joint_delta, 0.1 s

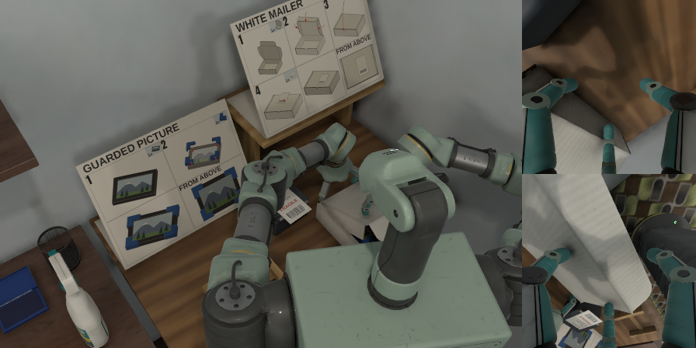R joints 65 46 -71 118 -148 118 62, 444 -207 1005, 7 3 -100, -83 55 -4, 122, tips 0 -69 147, 59 34 147, -60 34 147. L joints 74 -9 -97 44 -129 71 63, 632 -106 913, 29 -13 -95, 89 40 21, 100, tips 0 58 147, 50 -29 147, -50 -29 147. Torso joints 490. Base. Camera -323 228 2056, 66 -9 -75, -14 -99 0

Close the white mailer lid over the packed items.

R553462459431536563453493t500505500i497498500m504498500 L500500500498501500498499t500500500i500501500m500500500 B500500500
